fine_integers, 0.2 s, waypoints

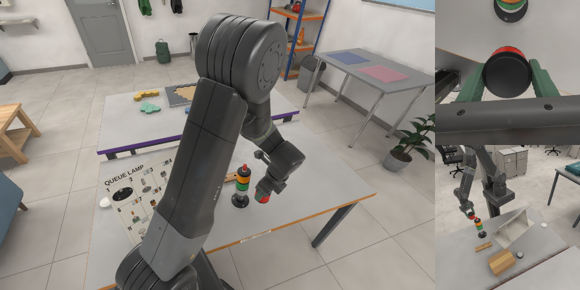R 175 -413 195, 19 4 -98, 20 -98 0, 55. Base. Head -31 43. Camera -99 -46 834, 62 -38 -68, -52 -85 0
17452,-41275,19467,-30879,-3095,-3082,5517,0,0,0,-5497,7495

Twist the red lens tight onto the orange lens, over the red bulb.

21429,-40988,28293,-30883,-3086,-3144,5135,-26,-11,-1,-5398,7490
